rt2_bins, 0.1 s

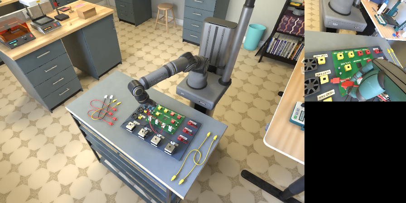R 513 -78 955, 8 -34 -94, -59 74 -32, 3, tips 12 29 104, 15 50 105, 5 38 53. Base. Camera 1011 396 1758, -51 -45 -73, -61 79 -5

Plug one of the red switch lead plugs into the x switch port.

0 133 138 136 139 119 129 255 128 128 128 128 128 128 128 128 128 128 128 128
